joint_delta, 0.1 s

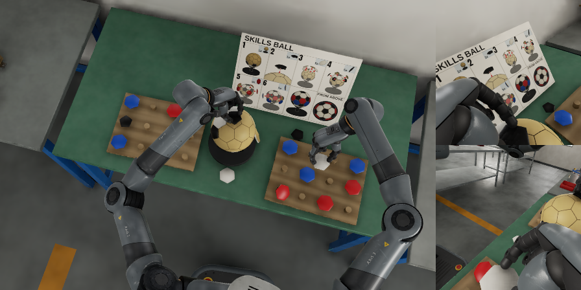R joints 90 56 -90 64 148 -93 -67, 561 -209 991, -41 -5 -91, -13 99 0, 20, tips 16 22 123, 26 72 125, 6 45 65, -13 43 58. L joints 56 44 -29 91 80 -78 25, 648 92 1051, -26 -35 -90, -87 48 7, 11, tips 16 -27 123, 25 -66 125, 6 -44 64, -13 -42 57. Torso joints 626. Base. Camera 103 66 2334, 32 5 -95, 14 -99 0

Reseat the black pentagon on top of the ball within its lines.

R500499500499500500500485t501506499i500495499m500500500r500500500 L504501502503508491486489t501497500i500504499m500499501r500500501 B500500500
